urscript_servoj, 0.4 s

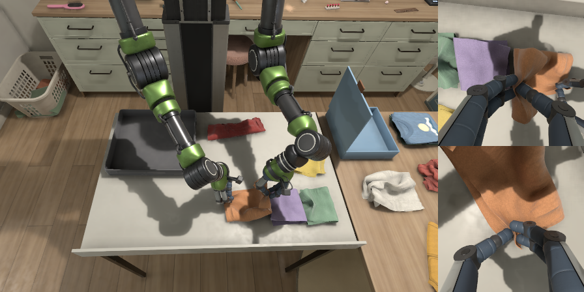R joints -29 21 49 39 -83 31, 481 111 18, 21 32 -92, 94 -34 10, 0, tips 0 -6 142, 12 7 144, -12 15 145. L joints 14 3 90 41 -94 75, 508 245 104, 17 0 -99, -1 -100 0, 0, tips 0 16 143, 12 1 146, -12 2 146. Torso joints 777. Base. Camera 828 35 868, -55 5 -83, 4 100 3
servoj([-0.5135, 0.3661, 0.8626, 0.6735, -1.4571, 0.5398]) # right
rq_move(255) # right
set_thumb([0.000, -0.006, 0.142]) # right
set_index([0.012, 0.007, 0.144]) # right
set_middle([-0.012, 0.015, 0.145]) # right
servoj([0.2384, 0.0496, 1.5695, 0.7168, -1.6361, 1.3076]) # left
rq_move(255) # left
set_thumb([0.000, 0.016, 0.143]) # left
set_index([0.012, 0.001, 0.146]) # left
set_middle([-0.012, 0.002, 0.146]) # left
set_torso([0.777])
set_base([0.000, 0.000, 0.0000])

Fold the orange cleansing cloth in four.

servoj([-0.5397, 0.3083, 0.9450, 0.6750, -1.3985, 0.6301]) # right
set_thumb([0.000, -0.005, 0.142]) # right
set_index([0.012, 0.005, 0.144]) # right
set_middle([-0.012, 0.012, 0.145]) # right
rq_move(254) # left
set_thumb([0.000, 0.006, 0.140]) # left
set_index([0.012, 0.012, 0.141]) # left
set_middle([-0.012, 0.011, 0.140]) # left
set_base([0.000, 0.000, -0.0001])
